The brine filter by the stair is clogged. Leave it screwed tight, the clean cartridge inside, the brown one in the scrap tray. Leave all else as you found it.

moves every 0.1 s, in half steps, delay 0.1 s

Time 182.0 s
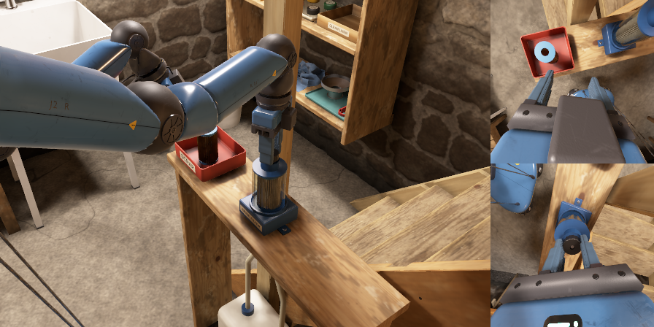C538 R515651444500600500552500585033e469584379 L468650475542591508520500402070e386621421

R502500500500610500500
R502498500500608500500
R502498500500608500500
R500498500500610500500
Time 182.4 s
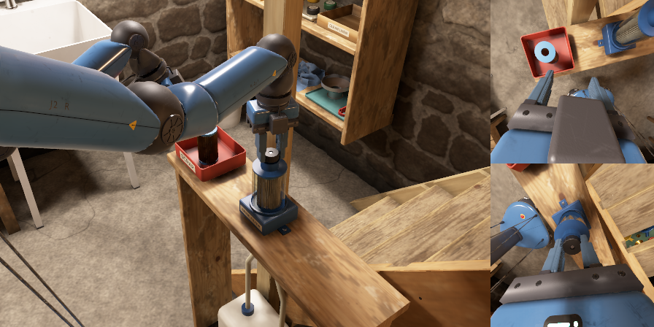C538 R515651444500600500598500519033e469584379 L468650475542591508520500402070e386621421

R500498500500602500500
R500498500500562500500
R500498500500522500500
hold
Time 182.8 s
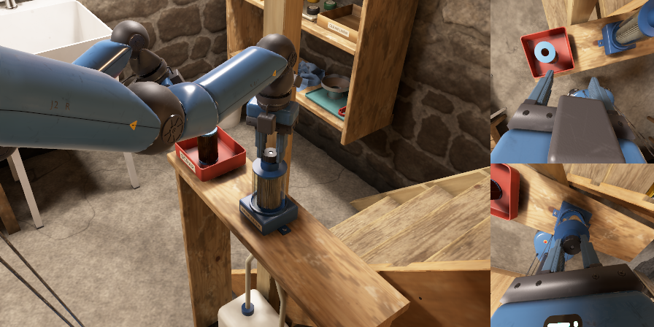C538 R515651444500600500592500461033e469584379 L468650475542591508520500402070e386621421

hold
R500498500500500500510
hold
hold
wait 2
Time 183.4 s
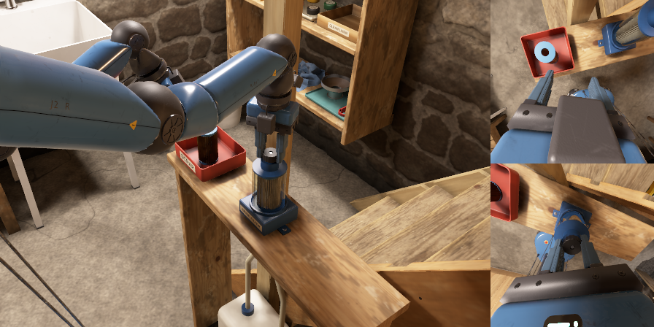C538 R516651444500600500592500460041e469584379 L468650475542591508520500402070e386621421

hold
R498500498500492500500
R498500500500454500500
R500500500500412500500
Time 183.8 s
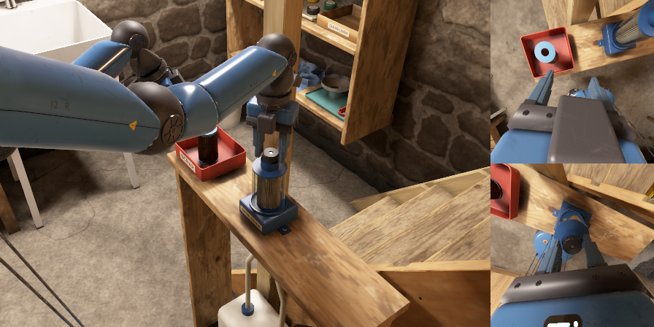C538 R515651444500600500594500467043e469584379 L468650475542591508520500402070e386621421

R500500500500394500500
R500500500500392500500
R500500500500392500500
R500498500500392500500
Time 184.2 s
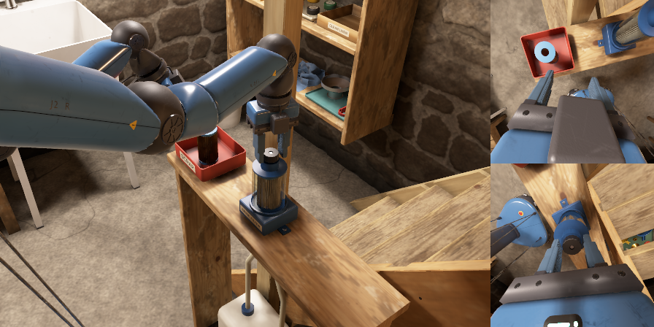C538 R515651444500600500590500544043e469584379 L468650475542591508520500402070e386621421

R500498498498390500500
R500500500500390500500
R498500500500392500500
R498500498500392500500
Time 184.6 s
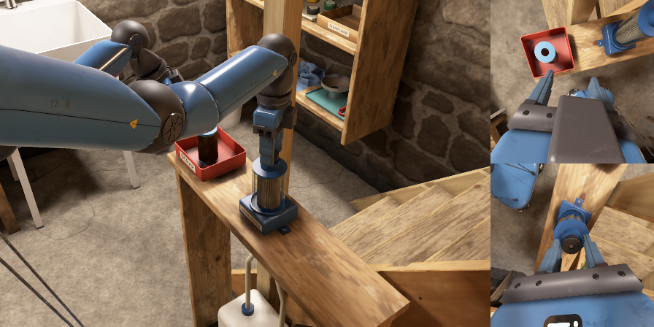C538 R516651444500600500528500596043e469584379 L468650475542591508520500402070e386621421

R500500500500392500500
R500498500500392500500
R500498500500390500500
R500500500500390500500
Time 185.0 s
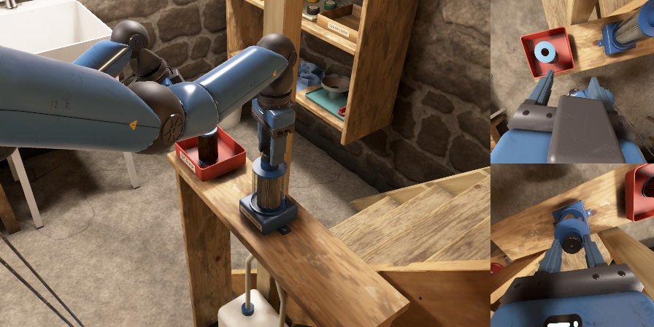C538 R515651444500600500448500586043e469584379 L468650475542591508520500402070e386621421

R500500500500392500500
R500500500498392500500
R500500500500392500500
R498498500500390500500
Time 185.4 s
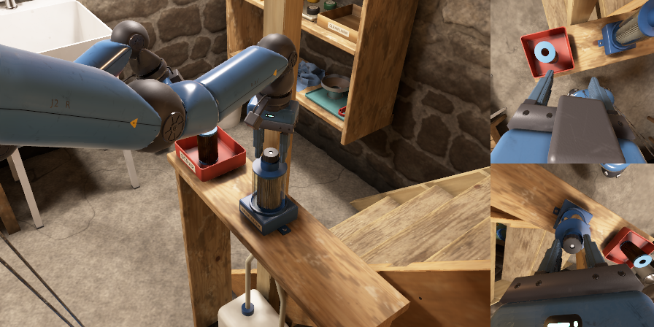C538 R516651444500600500402500520043e470583379 L468650475542591508520500402070e386621421

R498500498500392500500
R500500500500392500500
R500500500500392500500
R500498500500390500500
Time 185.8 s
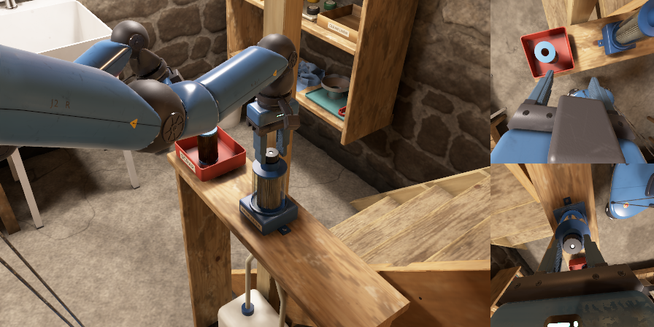C538 R515651444500600500419500441043e469583379 L468650475542591508520500402070e386621421

R500498500500390500500
R500500500500400500500
R500500498500438500500
R500498498500478500500
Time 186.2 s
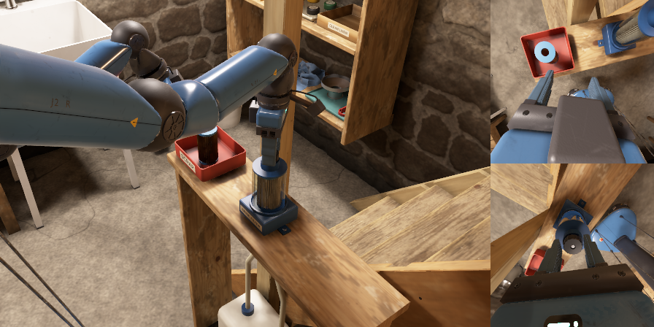C538 R516651444500600500482500402043e470583379 L468650475542591508520500402070e386621421

hold
R498500500
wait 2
R500500500500500500460
R500500500500500500460
R500498500500500500460
